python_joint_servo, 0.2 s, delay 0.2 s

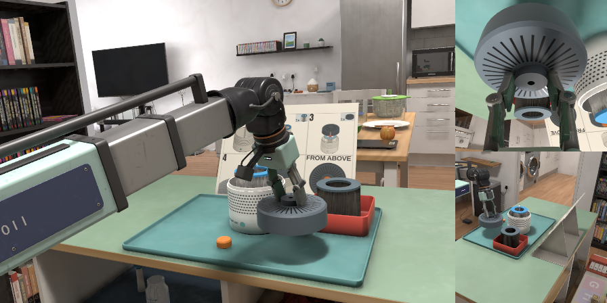R joints 20 101 88 94 0 -80 -1, 720 -242 131, 34 -12 -93, 32 95 0, 41. Torso joints 531. Camera -44 -493 405, 87 44 -21, 43 -90 -8
arm.servo_j([0.350, 1.762, 0.088, 0.094, 0.008, -1.397, -0.025])
arm.gripper.move(0.041)
torso.move(0.531)

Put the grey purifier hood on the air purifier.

arm.servo_j([0.307, 1.908, 0.110, 0.116, 0.022, -1.543, -0.063])
arm.gripper.move(0.001)
